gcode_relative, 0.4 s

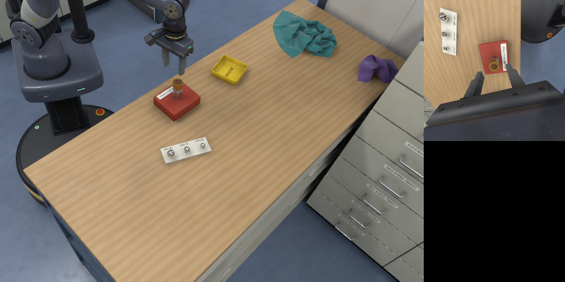R 362 376 1037, 5 -1 -100, -86 -51 -4, 52. Camera 1183 64 1883, -50 30 -81, 39 92 10

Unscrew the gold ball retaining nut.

G91 G1 X-0.9 Y11.2 Z-19.0 A1.2 B2.7 C-7.7 S52.5
